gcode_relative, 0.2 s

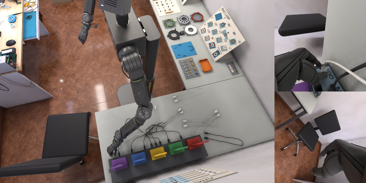R 337 -339 1039, 39 -18 -90, 42 91 0, 15, tips 13 20 105, 13 59 105, 6 37 62, -8 34 55, -18 33 50. L 368 591 822, 7 71 -70, -99 10 1, 3, tips 15 -29 103, 13 -51 105, 6 -37 53, -8 -36 47, -19 -35 42. Base. Camera 187 657 2103, -11 -36 -93, -95 32 -1

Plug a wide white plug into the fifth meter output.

T2 G91 G1 X0.2 Y-0.3 Z0.4 A0.0 B0.0 C0.0 S0.0
T2 M100 (thumb) -2.3 13.4 10.1
T2 M100 (index) -3.9 -12.1 10.9
T2 M100 (middle) 0.0 -1.0 -0.9
T2 M100 (ring) 0.0 0.1 -0.9
